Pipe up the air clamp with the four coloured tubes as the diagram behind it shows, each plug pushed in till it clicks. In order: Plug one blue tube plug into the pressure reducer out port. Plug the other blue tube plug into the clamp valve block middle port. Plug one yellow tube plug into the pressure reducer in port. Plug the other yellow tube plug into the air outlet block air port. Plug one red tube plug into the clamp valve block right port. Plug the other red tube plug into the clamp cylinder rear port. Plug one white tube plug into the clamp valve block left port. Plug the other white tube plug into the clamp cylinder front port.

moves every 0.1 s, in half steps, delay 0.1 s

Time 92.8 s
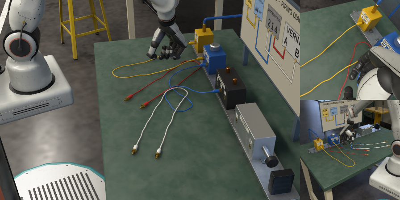C535 R500708606459589481560542568008t524545654i525588656m509561605r486557594l469555585e423584579

R462502465503436500500
R462504465506436500500
R462506462508436500500
R462510462511438500500
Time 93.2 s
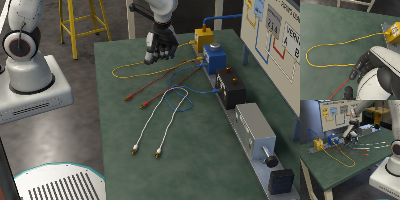C535 R493709597473591467521539590008t524545654i525588656m509561605r486557594l469555585e422583577

R463516461517438500500
R463520461520438503500
R466524461524440507500
R469528461527442510500
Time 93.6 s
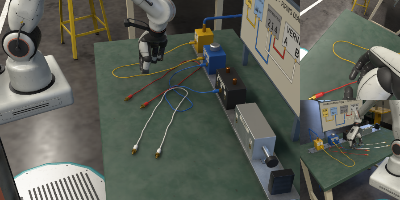C535 R486714589488595472477525594008t524545654i525588656m509561605r486557594l469555585e423584574

R473528462527448513500
R476528465523452514500
R480524472517462514500
R487516482511474511500
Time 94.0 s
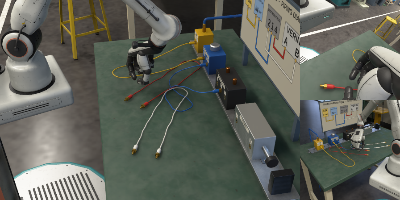C535 R481720583488598486443505582008t524545654i525588656m509561605r486557594l469555585e433590571

R493508490504486507500
hold
hold
R499500499499500501500
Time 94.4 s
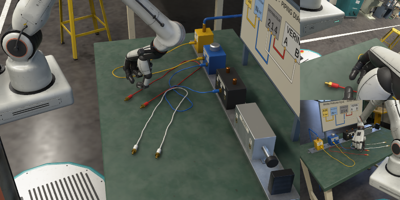C535 R480721582486598487438501578008t524545654i525588656m509561605r486557594l469555585e435592571

hold
R493502496
R487510490500496500500
R479524482500492500500
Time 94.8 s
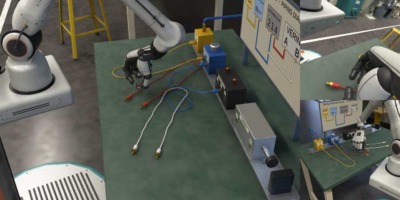C535 R479722581486598487437501577008t524545654i525588656m509561605r486557594l469555585e436592570

R470542476499490501500
R470546479499492501500
R482540487
R493526496500498500500
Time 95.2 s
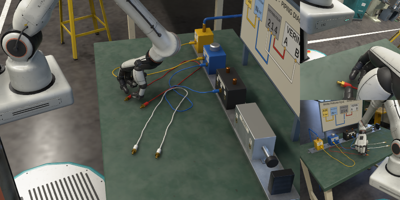C535 R474732576485598485433501574008t524545654i525588656m509561605r486557594l469555585e439594569

hold
hold
Rt500501500i500498500
R499500499t500504500i500495500
hold
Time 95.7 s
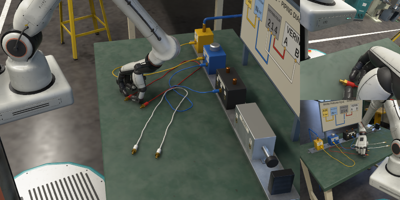C535 R474733576485598485432501574007t525546654i525587656m509561605r486557594l469555585e440595569

Ri501495500
Rt500502500i501495500
R499502501t500502500
Rt500498500i499500500
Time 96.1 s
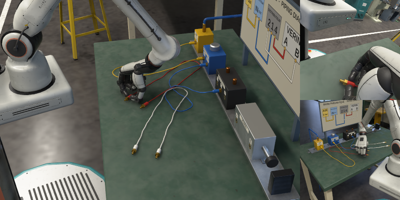C535 R474733576485598485432501574000t525550654i526581656m509561605r486557594l469555585e440595569

Rt500500499i500499499m499501500r500500499l501500499
R499500499t500503499i500497498m500500496r500500496l501501497
Rt500505499i501495498l501501496
Rm500500495r500500496l501501496
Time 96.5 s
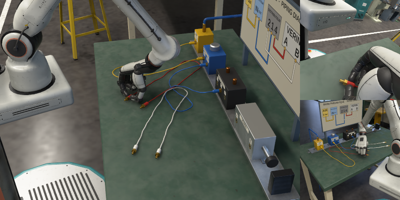C535 R474733576485598485432501574000t525550653i526580656m509562603r486557591l470556582e440595569

Rt501505499i501495499m500500495r500500496l501501496
Rm500500496r500501496
Rm500500496r500501496l500501497
Rt500505498m500500496r500501496l500501497
